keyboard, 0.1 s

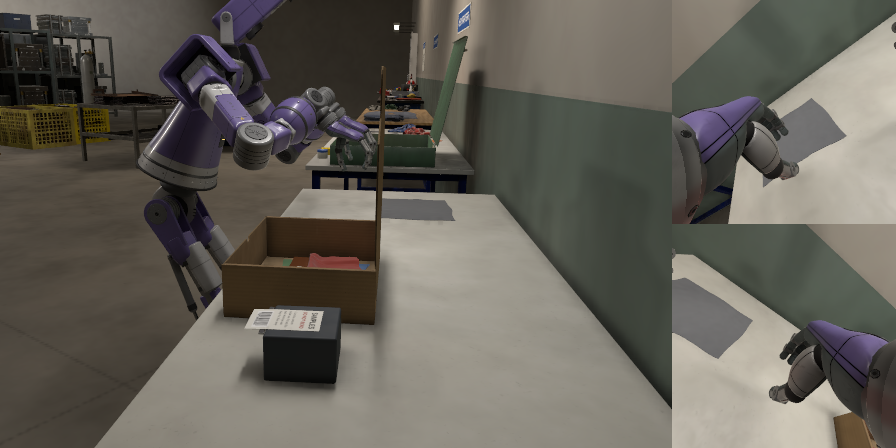R 58 263 1703, 14 99 -1, 98 -14 -12, 47, tips 15 16 124, 21 78 125, 4 78 126, -13 78 122. L 84 264 1932, 14 99 -2, -98 14 11, 47, tips 15 -16 124, 21 -78 125, 4 -78 125, -13 -78 122. Base. Camera 1251, 0 25 97, 100 -1 0

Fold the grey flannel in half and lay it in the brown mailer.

R> x1 L> x1 B 2 14 0.0
